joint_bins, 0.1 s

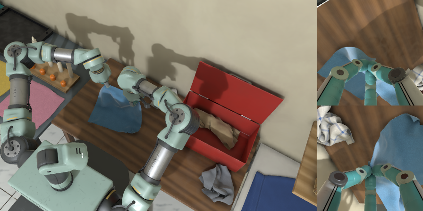R joints 123 7 -113 95 129 -82 -24, 512 22 158, 27 -1 -96, -61 77 -18, 3, tips 0 -6 147, 9 7 147, -9 6 147. L joints 109 42 -93 111 -123 107 34, 513 195 159, 27 0 -96, 96 -1 27, 0, tips 0 2 148, 6 -5 148, -7 -3 144. Torso joints 244. Base. Camera -84 -304 1232, 49 18 -85, 49 -87 10

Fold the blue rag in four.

124 127 127 124 123 129 125 50 128 128 128 128 128 128 128 128 128 125 126 126 124 125 125 127 60 128 128 128 128 128 128 128 128 128 128 128 128 128
